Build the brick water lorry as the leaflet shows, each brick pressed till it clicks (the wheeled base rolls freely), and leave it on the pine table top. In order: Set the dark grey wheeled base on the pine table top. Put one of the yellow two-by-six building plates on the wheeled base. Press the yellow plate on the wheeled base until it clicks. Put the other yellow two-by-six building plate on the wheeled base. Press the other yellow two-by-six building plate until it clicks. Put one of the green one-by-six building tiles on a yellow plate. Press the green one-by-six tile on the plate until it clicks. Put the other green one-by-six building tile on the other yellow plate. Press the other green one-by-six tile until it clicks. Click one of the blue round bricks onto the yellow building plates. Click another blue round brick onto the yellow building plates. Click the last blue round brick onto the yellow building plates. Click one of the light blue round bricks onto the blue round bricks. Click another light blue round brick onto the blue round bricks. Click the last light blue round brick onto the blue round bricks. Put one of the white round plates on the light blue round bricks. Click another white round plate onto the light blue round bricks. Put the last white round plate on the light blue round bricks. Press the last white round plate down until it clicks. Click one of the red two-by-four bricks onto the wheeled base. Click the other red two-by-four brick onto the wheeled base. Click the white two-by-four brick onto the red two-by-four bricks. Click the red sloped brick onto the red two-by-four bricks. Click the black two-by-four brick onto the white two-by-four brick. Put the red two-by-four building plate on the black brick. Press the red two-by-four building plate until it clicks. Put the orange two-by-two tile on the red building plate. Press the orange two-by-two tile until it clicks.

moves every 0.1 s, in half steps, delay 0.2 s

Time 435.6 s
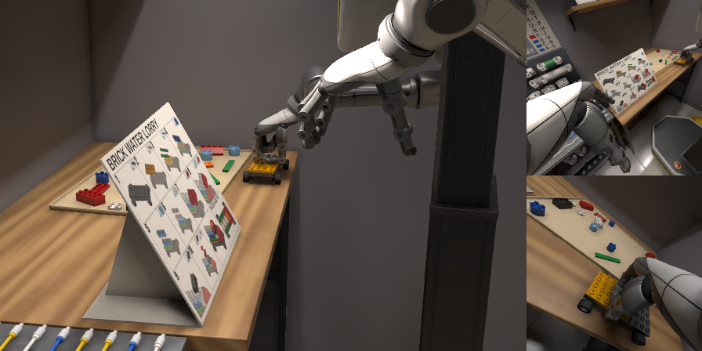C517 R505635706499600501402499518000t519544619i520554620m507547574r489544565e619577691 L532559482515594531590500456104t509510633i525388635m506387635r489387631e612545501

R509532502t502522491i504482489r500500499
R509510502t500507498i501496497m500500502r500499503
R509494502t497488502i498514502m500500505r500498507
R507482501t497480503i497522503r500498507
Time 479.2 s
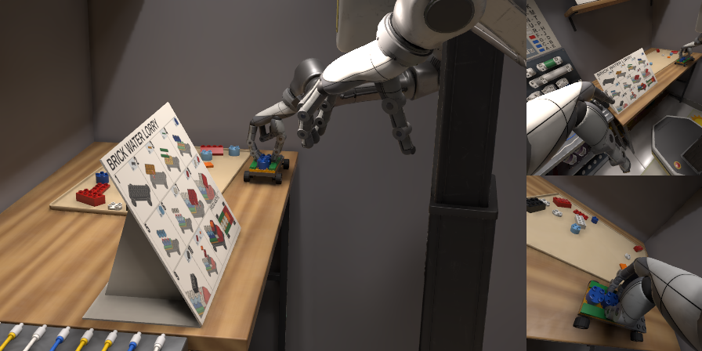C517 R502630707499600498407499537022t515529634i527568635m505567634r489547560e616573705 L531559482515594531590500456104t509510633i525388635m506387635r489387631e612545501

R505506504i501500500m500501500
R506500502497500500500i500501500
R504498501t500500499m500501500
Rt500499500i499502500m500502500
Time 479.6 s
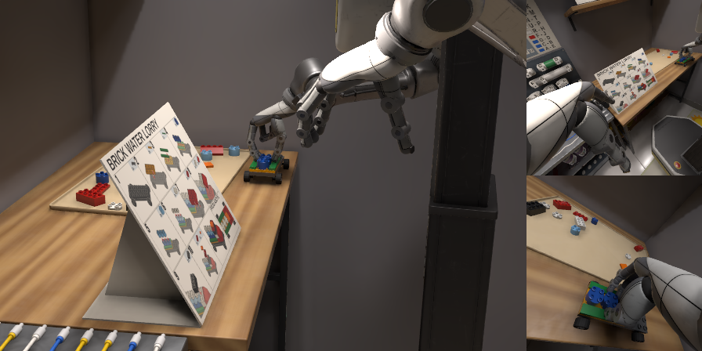C517 R502630707498600495407500537026t515527634i528570636m505568635r489547560e617572706 L531559482515594530590500456104t509510633i525388635m506387635r489387631e612545500

Rt499496500i500506500m500507500r500499502
Rt499493500i499510499m501511500r500498505
Rt499496500i499507499m501508500r500497507
Ri499503500r500498507
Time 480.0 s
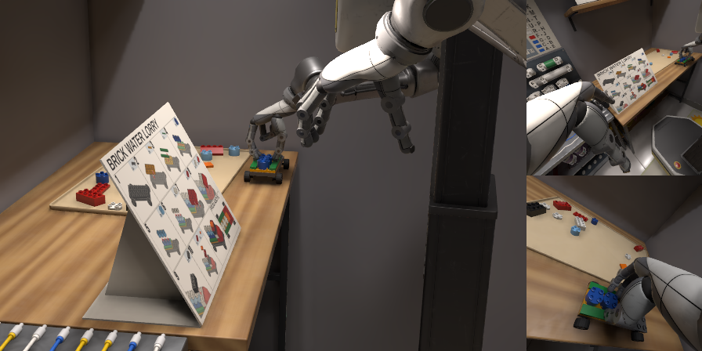C517 R503629707498600495407500537032t514525634i527574636m505573635r489546561e617572706 L531559482515594530590500456104t509510633i525388635m506387635r489387631e612545500

R504496501i500501500m501502500r500499506
R504480501t499496500i500504500m500505500
R490470499i500505500m500506500
R463470494500504500500
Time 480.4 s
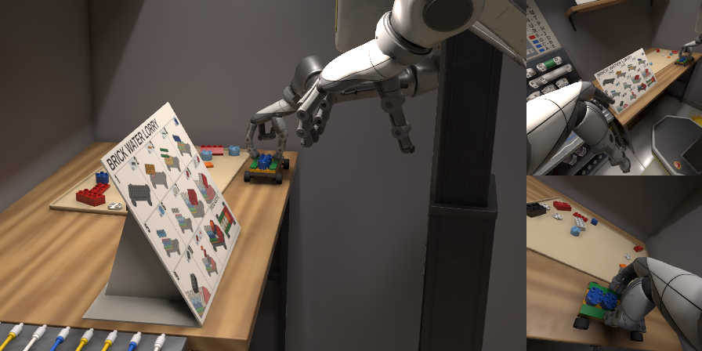C517 R503628707498600495407500537042t514521634i526580635m507579635r489544570e617571706 L531559482515594530590500456104t509510633i525388635m506387635r489387631e612545501

R433476489500508500500e406542513
R405490483501510498500
R388500484501512498500
R383504482501514498500
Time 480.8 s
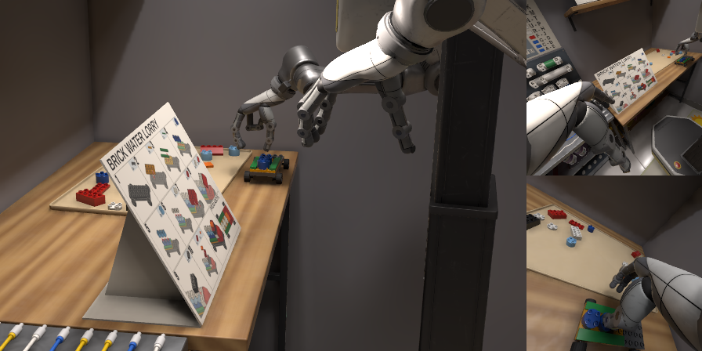C517 R492622705498600495409500541051t513517634i526584635m506585635r489544571e609575708 L531559482515594530590500456104t509510633i525388635m506387635r489387631e612545501

R384506480503514500500
R385510479503514500500
R384510480503512500500e352520471
R384510480502512501500e357508472
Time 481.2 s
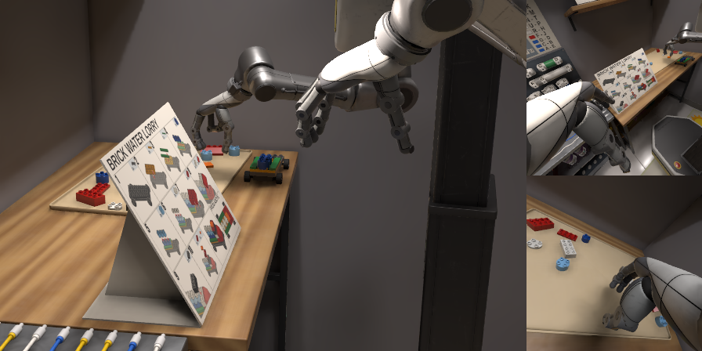C517 R466623701499600497413501550051t513517634i526584635m506585635r489544571e582586704 L531559482515594530590500456104t509510633i525388635m506387635r489387631e612545501

R384510480502514501500e359498466
R385510482503514500500
R385510482503514500500
R385510479502514501500
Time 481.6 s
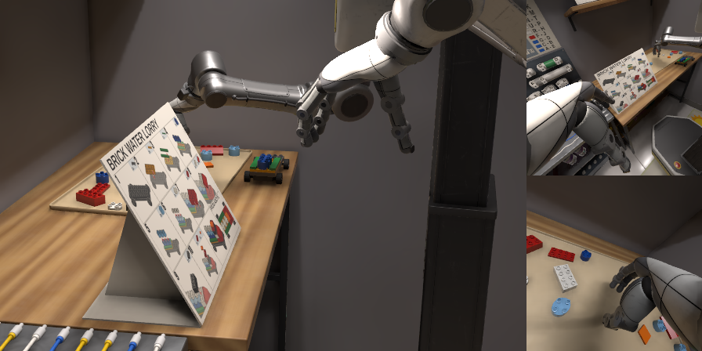C517 R441625697500600498419501558051t513517634i526584635m506585635r489544571e554589697 L531559482515594530590500456104t509510633i525388635m506387635r489387631e612545501

R387510480502512501500e366456467
R393512483502512501500e367442482
R407514487503510503500e382440476
R439522491503508503500
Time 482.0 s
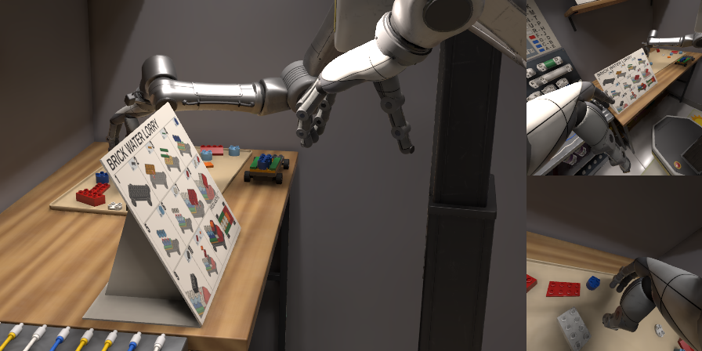C517 R415627692501600499425501566051t513517634i526584635m506585635r489544571e528583689 L531559482515594530590500456104t509510633i525388635m506387635r489387631e612545501

R469524496500504503500
R492516501
hold
hold
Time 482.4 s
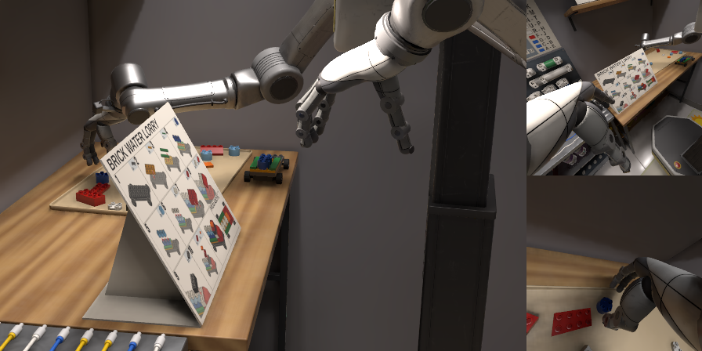C517 R402631690501600500428500569051t513517634i526584635m506585635r489544571e512575685 L531559482515594530590500456104t509510633i525388635m506387635r489387631e612545501

hold
hold
hold
hold
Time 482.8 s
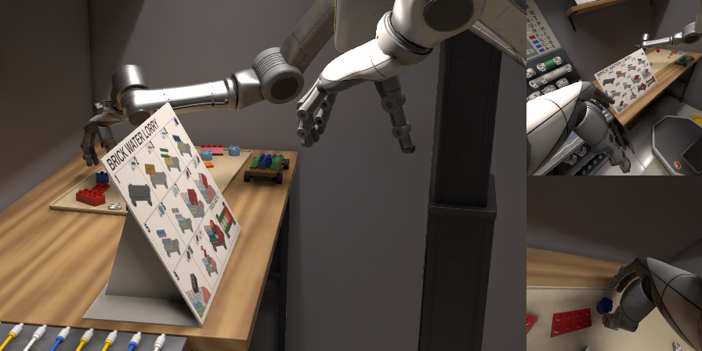C517 R403632690500600500428500569051t513517634i526584635m506585635r489544571e512575685 L531559482515594530590500456104t509510633i525388635m506387635r489387631e612545501

hold
R506512502t501504500i500497500m500497500
R506524502500498500500t501506500i500495500m500496500
R506528500
R506524500500498500500t501504500i500496500m500496500
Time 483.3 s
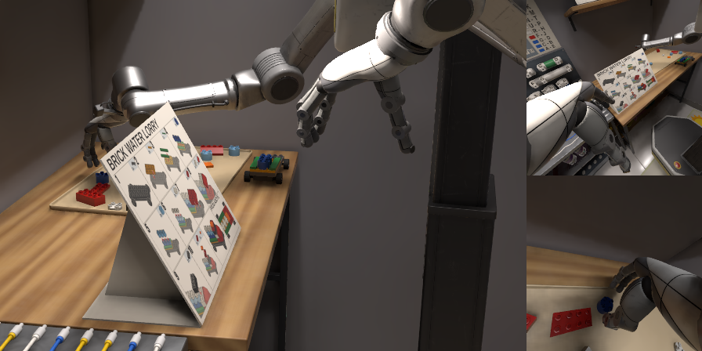C517 R403633690500600500428500569048t513519634i526583635m506584635r489544571e512575685 L531559482515594530590500456104t509510633i525388635m506387635r489387631e612545501

R504518501t500503500i500496500m500496500
R503510500t500503500i500496500
Rt500503500i500496500m500496500
Rt500503500i500496500m500496500
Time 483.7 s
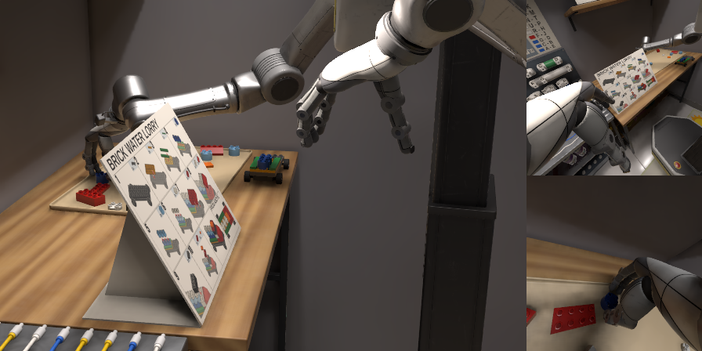C517 R403638690500600500427500568037t514524634i526577635m506578635r489544571e512576684 L531559482515594530590500456104t509510633i525388635m506387635r489387631e612545501

Rt500503500i500496500
Rt500503500i500496500m500496500
Rt500503500i500496500m500496500
Rt501503500i500496500
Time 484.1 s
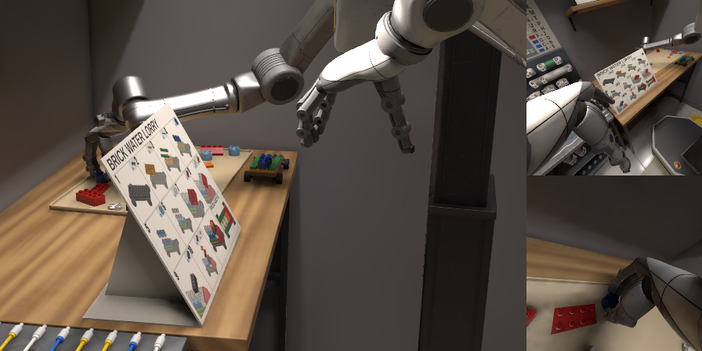C517 R403638690500600500427500568030t515527634i526572635m506574635r489544571e512576684 L531559482515594530590500456104t509510633i525388635m506387635r489387631e612545501

Rt500499500i500501500m500496500
Rt501509498i499496499m500497499
Rt502524493i498489497m500491497r500500497
Rt503532488i498485495m500488494
Rt502526491i498487496m500489495r500500497
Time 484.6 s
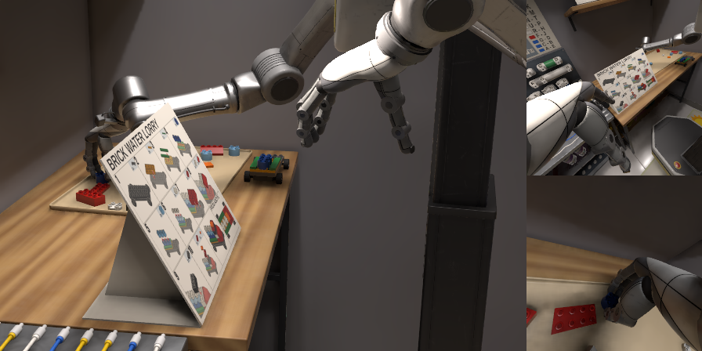C517 R403638690500600500427500568027t515528634i526571635m506571635r489544571e512576684 L531559482515594530590500456104t509510633i525388635m506387635r489387631e612545501

Rt502526491i498485495m500487495r500500497
Rt502526491r500500497
Rt502527491i497484495m499486495r500500497
R506498500t503528490r500501497
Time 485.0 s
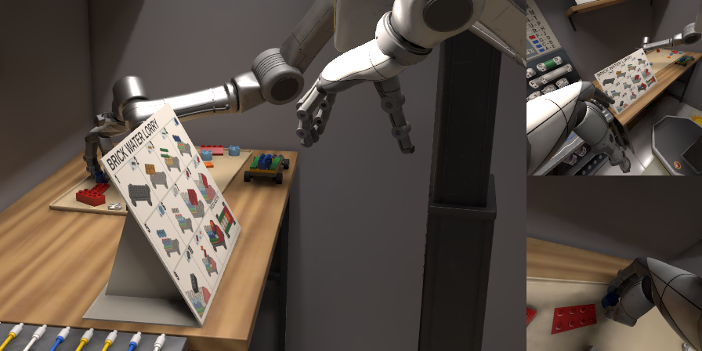C517 R403638690500600500427500568023t515531634i526570635m507571635r489544567e512576684 L531559482515594530590500456104t509510633i525388635m506387635r489387631e612545501

Rt503529490m499486494r500501497
R504500501t503530489i497484495m500486494r500501497
Rt503530489i498483495
Rt503531488i498483494m500485494r500501498
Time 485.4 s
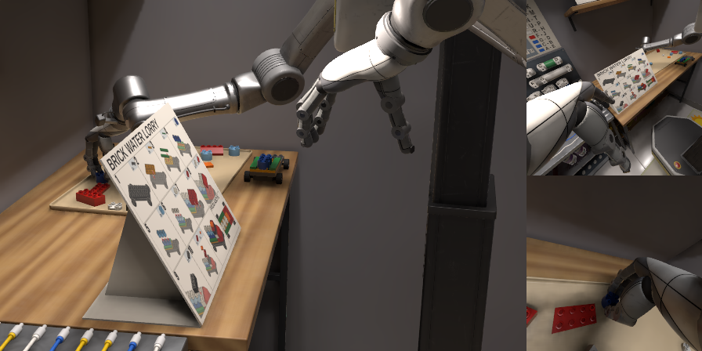C517 R403638690500600500427500568023t515531634i526570635m506570635r489544563e512576684 L531559482515594530590500456104t509510633i525388635m506387635r489387631e612545501

R503492500t503532488i497482494
R504472501t503533487m499484493r500502499
R514454505500498500500t503534487
R543446511500494500500t503535485i497481493e521504540
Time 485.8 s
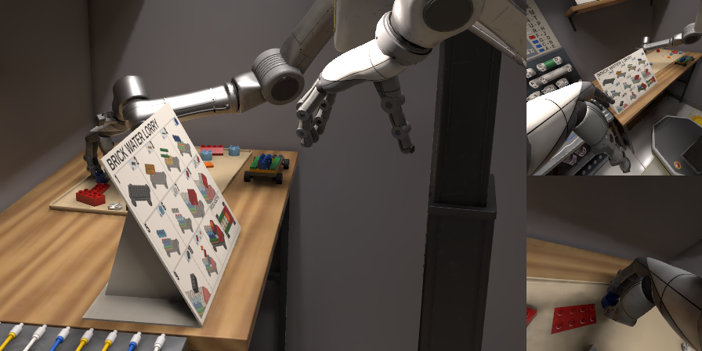C517 R403637690500600500427500568023t515531634i527569635m507570635r489546561e512576684 L531559482515594530590500456104t509510633i525388635m506387635r489387631e612545501

R575452518500490500500t504536485m500483493e550514555
R602470526500488500500t503535485e576522553
R615484529498486499500t503535486e590524550
R622492530498486499500t503535485e597520548
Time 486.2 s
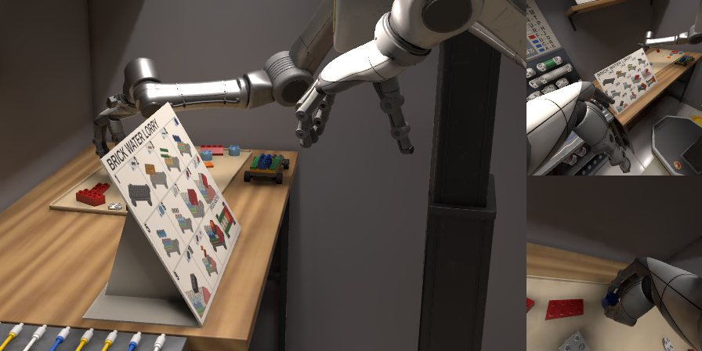C517 R411627692499600501424499565023t515531634i526570635m506570635r489547560e521579692 L531559482515594530590500456104t509510633i525388635m506387635r489387631e612545501

R622494530498488499500t503535485m499483492e596512545
R621494532500488497500t503535485e598504543
R621494532501486498500t503535485e598496543
R622494530500486500500t503535486e602488542
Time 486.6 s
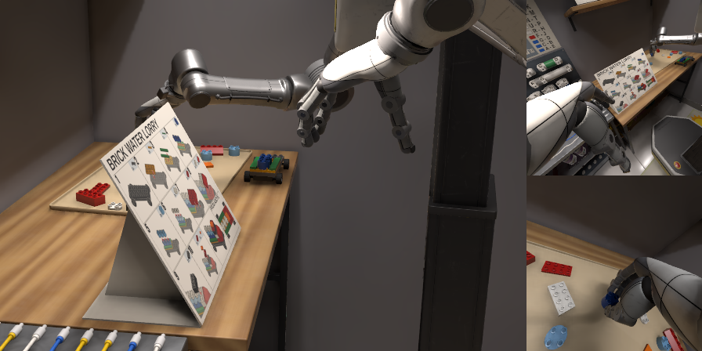C517 R436623698498600500418499558023t515531634i526570635m507570635r489547560e546584703 L531559482515594530590500456104t509510633i525388635m506387635r489387631e612545501

R622494530498488499500t503535486e603480540
R621494532498488499500t503535486e602472539
R623494533498486499500t503535486e604464539
R624498532500486497500t503535486e607454536
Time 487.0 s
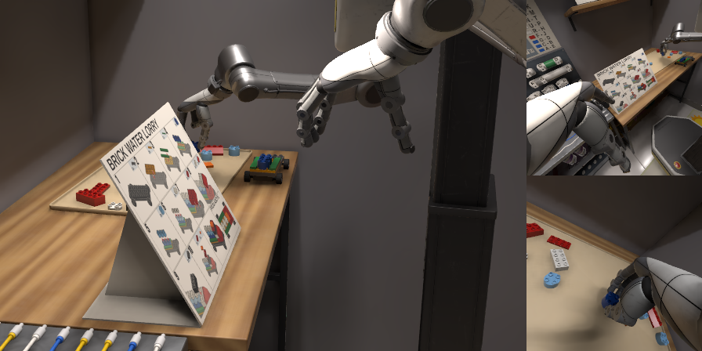C517 R461621704498600501413498550023t515531634i526570635m506570635r489547560e572582712 L531559482515594530590500456104t509510633i525388635m506387635r489387631e612545501

R622500530501488498500t503535486e604444530
R615502530500488500500t503535486
R604506525500490500500t502535486
R578514521500494500500t502535486
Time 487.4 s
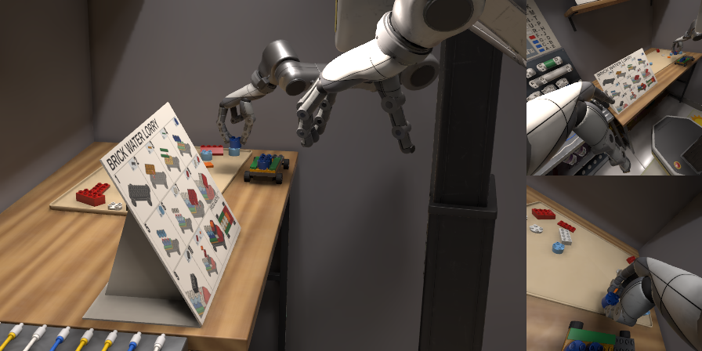C517 R487619711499600501409498541023t515531634i526570635m506570635r489547560e600571719 L531559482515594530590500456104t509510633i525388635m506387635r489387631e612545501

R551518515t502535486
R523512507498498499500t502535486
R509506502t502535486
Rt502535486
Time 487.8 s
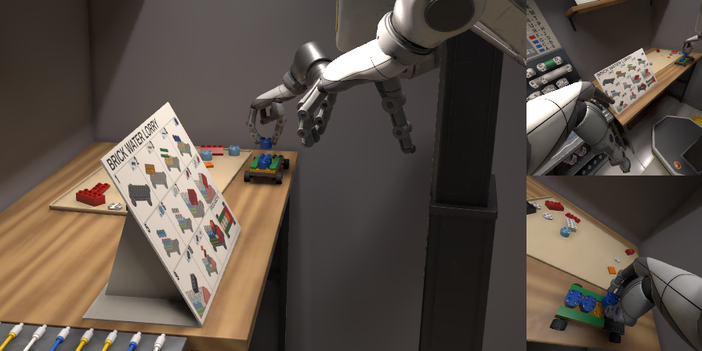C517 R503621715498600501407498536023t515531634i526570635m506570635r489547560e617561719 L531559482515594530590500456104t509510633i525388635m506387635r489387631e612545501

Rt502535486
Rt502535486
Rt502535486
R502504504t502535486
Rt502535486
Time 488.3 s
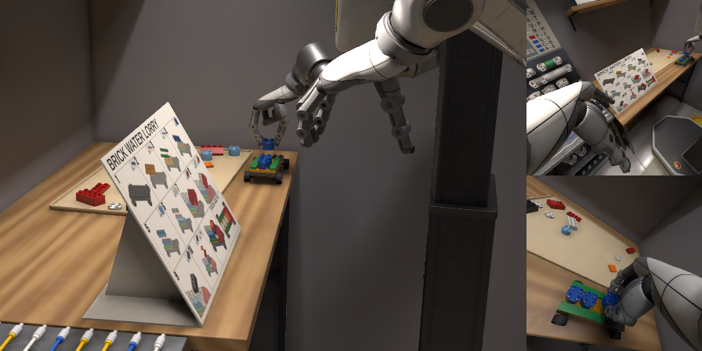C517 R504622715499600500406499535023t515531634i526570635m506570635r489547560e618560720 L531559482515594530590500456104t509510633i525388635m506387635r489387631e612545501

Rt502535486
Rt501535486
Rt501535486
Rt501535486
Rt501535486
Rt501535486
Rt501535486
Rt501535486
Rt501535486
Rt501535486
Rt501535486
R503514500497498500500t501535486
R504528498492492501500t501535486
R504528495492492501500t500535486
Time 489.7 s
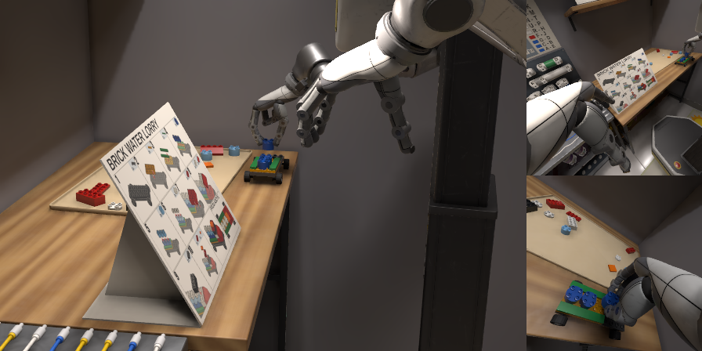C517 R504622715499600500406499535023t515531634i526570635m506570635r489547560e617560720 L531559482515594530590500456104t509510633i525388635m506387635r489387631e612545501

R504520498t500535486
R503512497t500535486
R503510497t500535486
R503510500t500535486
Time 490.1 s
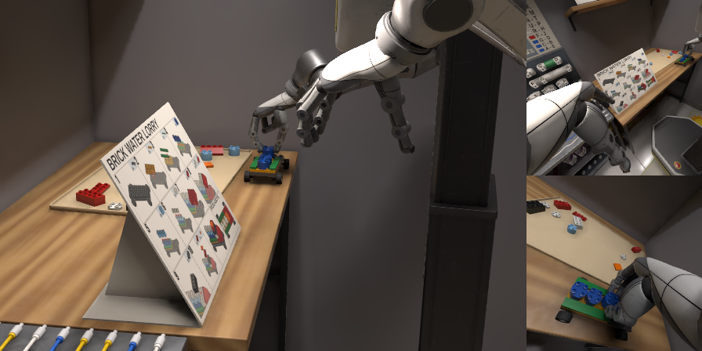C517 R504627714499600496405500532023t515531634i526570635m506570635r489547560e617560721 L531559482515594530590500456104t509510633i525388635m506387635r489387631e612545501

Rt500535486
R502506501t500535486
R503504500t500535486
Rt500535486
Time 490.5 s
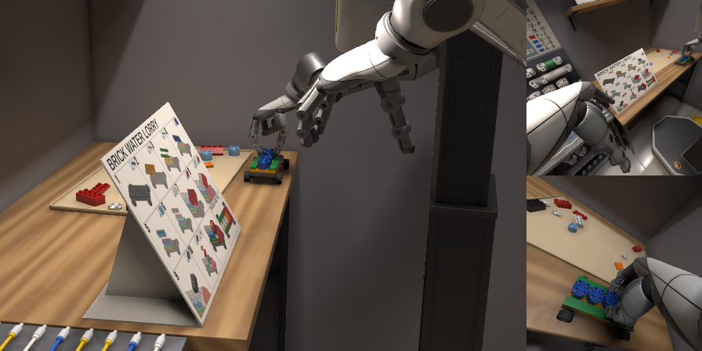C517 R504628714499600496405500532023t515531634i526570635m506570635r489547560e617561720 L531559482515594530590500456104t509510633i525388635m506387635r489387631e612545501

Rt500535486
Rt500535486
R503504503t500535486
R503508503t499535486
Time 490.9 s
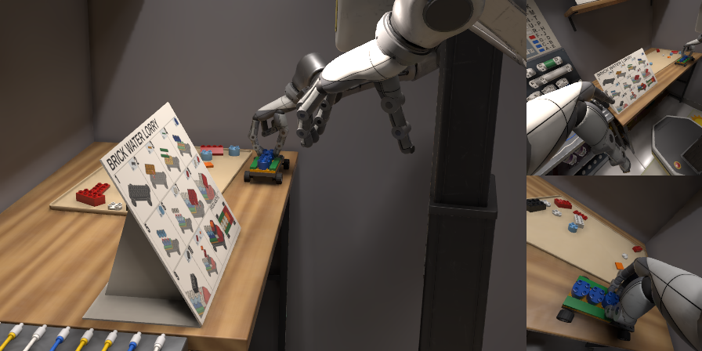C517 R504628714499600496405500532023t515531634i526570635m506570635r489547560e617561720 L531559482515594530590500456104t509510633i525388635m506387635r489387631e612545501

R502512501t499534486
R503518500t499534486
R504522501t499535485m500484493
R503526503t499535485
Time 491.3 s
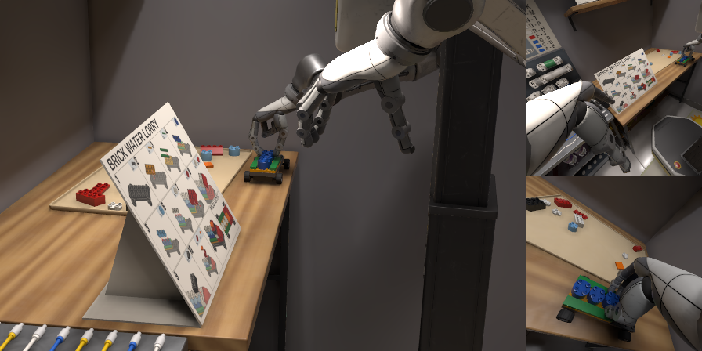C517 R504629714499600496405500532023t515531634i526569635m506570634r489547560e617561719 L531559482515594530590500456104t509510633i525388635m506387635r489387631e612545501

R503522503t499535486
Rt504537485
Rt504537485
Rt504537485
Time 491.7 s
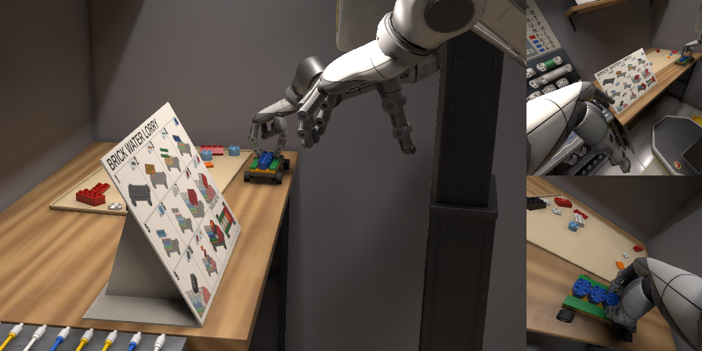C517 R504630714498600496405500531023t515530633i526569635m506569634r489547560e617562719 L531559482515594531590500456104t509510633i525388635m506387635r489387631e612545501

Rt504537485
R506518502t502521494i499490497m500491497
R506514502t500502500i500499500m500499500
R504508501t500499500i500501500m500501500
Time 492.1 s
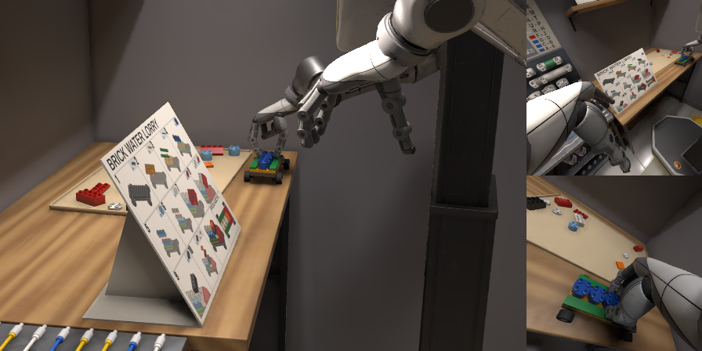C517 R504630714499600496405500531023t515530633i526569635m506569634r489547560e617562719 L531559482515594530590500456104t509510633i525388635m506387635r489387631e612545501

R504502501
R504498501t500500499i500501500m500501500
Ri500501500m500501500
Rt499497500i499504500m500504500
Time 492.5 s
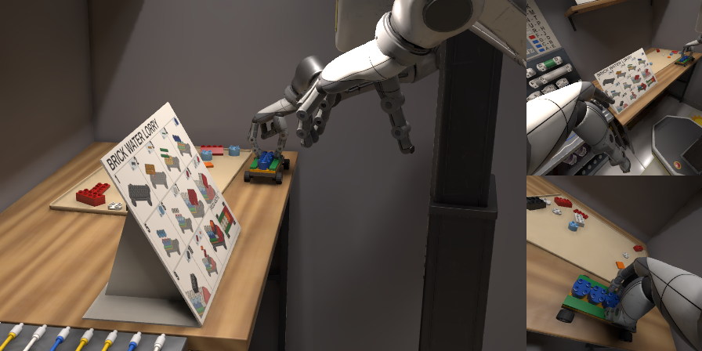C517 R504630714499600496405500532027t515527634i526570635m506570634r489547560e617562719 L531559482515594530590500456104t509510633i525388635m506387635r489387631e612545501

Rt499493500i499509500m500509500r500498505
Rt499494501i500508500m501508501r500497507
Rt499497500i500504500m501504501r500497507
R504498501t500499500i500502500m501502501r500499506
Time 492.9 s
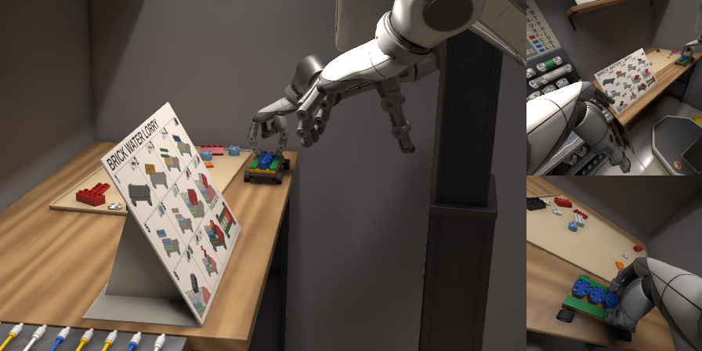C517 R504629714499600496405500532034t514525633i525575635m506575634r489546561e617562719 L531559482515594530590500456104t509510633i525388635m506387635r489387631e612545501

R504484501t499496500i500504500m500504500
R498472506i500505500m500505500r500500503
R472468523500502500500
R446474543502506501500e426504547
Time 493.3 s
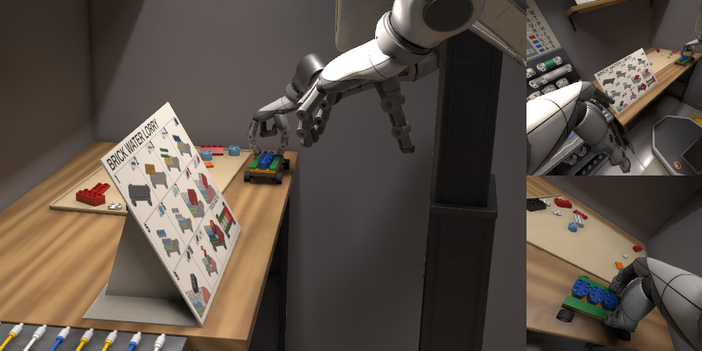C517 R504628714499600496405500532044t514521634i525580635m507581635r489544570e617561720 L531559482515594530590500456104t509510633i525388635m506387635r489387631e612545501

R422488562503508500500i500501500e402514547
R407500573503510500500e386522538
R400512574503512500500
R403520574503510500500
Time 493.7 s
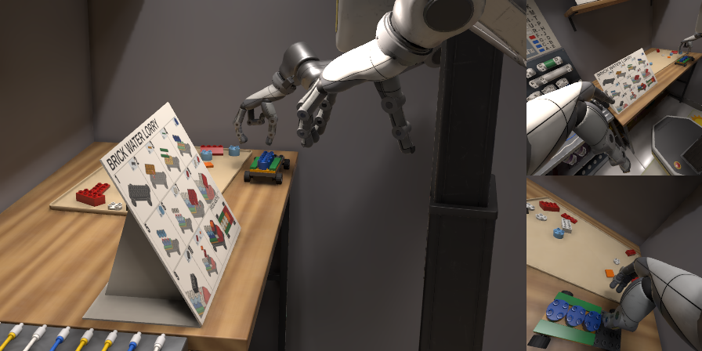C517 R493623722499600497406500535051t513517634i525584635m507584635r489544571e607561727 L531559482515594530590500456104t509510633i525388635m506387635r489387631e612545500

R407524573503510500500
R416528565503510500500
R441534546504508501500
R466534526
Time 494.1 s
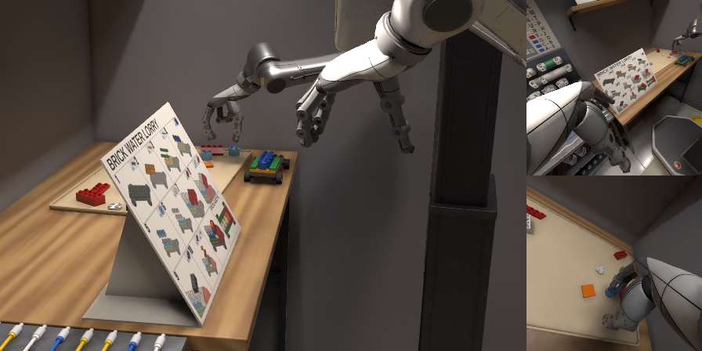C517 R472626738500600498409501542051t513517634i525585635m507584635r489544571e586565732 L531559482515594530590500456104t509510633i525388635m506387635r489387631e612545501

R488522511
R500510503
hold
hold
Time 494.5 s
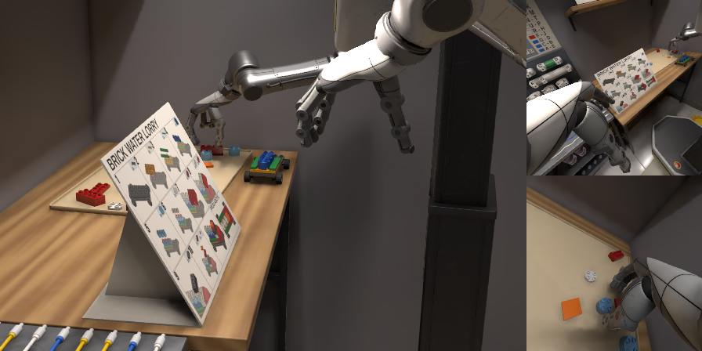C517 R462632745500600500411500545051t513517634i525585635m507584635r489544571e575568730 L531559482515594530590500456104t509510633i525388635m506387635r489387631e612545501

hold
hold
hold
R504516501t501504500i500497500m500497500
R506528502t501505500i500495500m500495500
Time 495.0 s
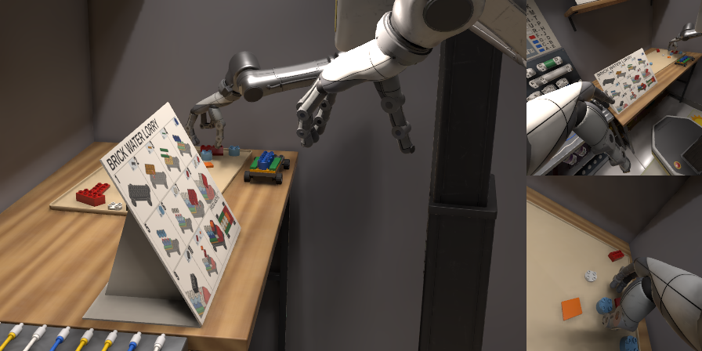C517 R462632745500600500411500545051t513517634i525585635m507584635r489544571e575568730 L531559482515594530590500456104t509510633i525388635m506387635r489387631e612545501

R504532501
R503528500t501504500i500495500m500495500
R502520501500502500500t501503500i500495500m500495500
R503512503t501503500
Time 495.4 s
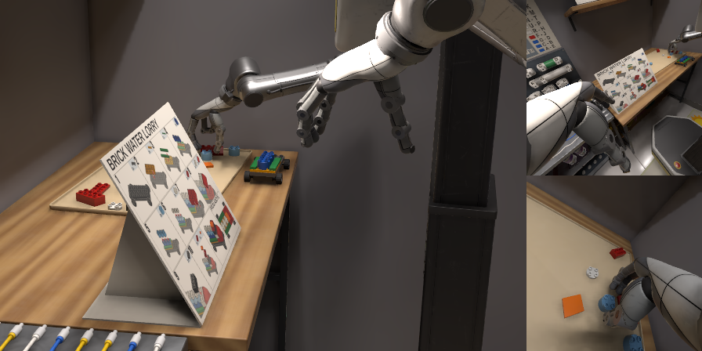C517 R463636745500600500411500545043t514521634i525580635m507580635r489544571e575570728 L531559482515594530590500456104t509510633i525388635m506387635r489387631e612545501

R503506500500500500500t501503500i500496500m500495500
Rt501503500i500496500m500495500
Rt501503500i500496500
Rt501503500i500496500m500495500
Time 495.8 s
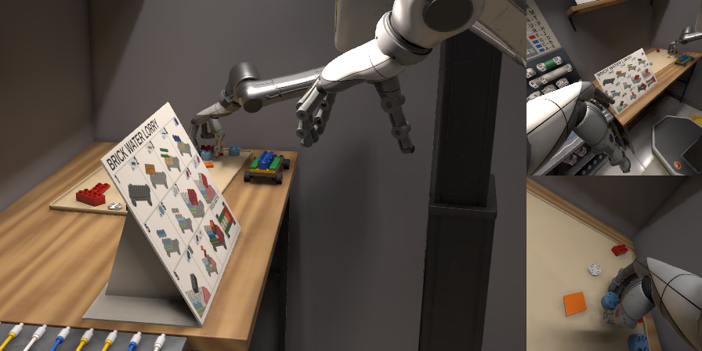C517 R463639745500600500411500546034t514525634i525575635m507575635r489544571e574571727 L531559482515594530590500456104t509510633i525388635m506387635r489387631e612545501

Rt501503500i500495500m500495500
Rt500499500m500498500
Rt500502500i500499500
Rt502517496i499494498m500493497r500500498
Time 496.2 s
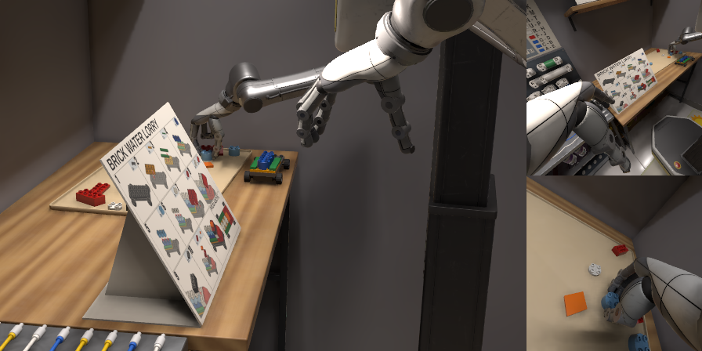C517 R463639745500600500411500546027t515527634i526571635m507570636r489544571e574571727 L531559482515594530590500456104t509510633i525388635m506387635r489387631e612545501

Rt503532490i498488496m499487494r500500497
Rt503533488i498485495m499485493r500500497
Rt503531488i498483494m499484493r500500497
Rt502526491i498486495m500486494r500500497
